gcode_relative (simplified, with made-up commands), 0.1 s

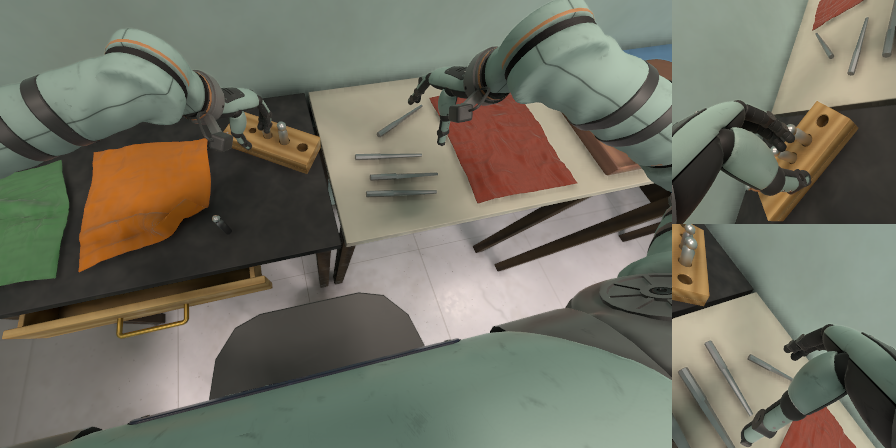R 451 -260 945, 0 0 -100, 99 17 0, 81, tips 13 -10 103, 18 89 104, 3 90 105. L 500 44 909, 1 -2 -100, -73 68 -2, 33, tips 13 -17 105, 20 -62 106, 6 -62 106. Base. Camera 149 -16 1295, 36 -11 -93, -21 -98 4

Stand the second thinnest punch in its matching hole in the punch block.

T2 G91 G1 X-18.0 Y14.8 Z-0.1 A0.2 B-0.1 C-2.8 S33.1
